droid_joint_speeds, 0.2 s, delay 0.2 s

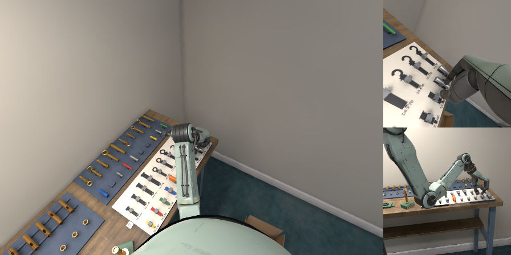R joints -21 13 110 -23 -95 26, 593 129 56, -6 -7 -100, 97 -25 -4, 8, tips 19 35 149, 21 72 148, 8 53 89, -13 48 80. Torso joints 663. Base. Camera 101 20 790, 63 18 -76, 27 -96 0

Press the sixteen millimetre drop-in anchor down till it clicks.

[0.00, 0.04, 0.06, 0.00, -0.10, -0.04, 0.89, 0.000, 0.000, 0.000, 0.000, 0.014, 0.001, 0.000, 0.000, 0.000, 0.000, 0.000, 0.000, 0.000, 0.000, 0.000, 0.00]
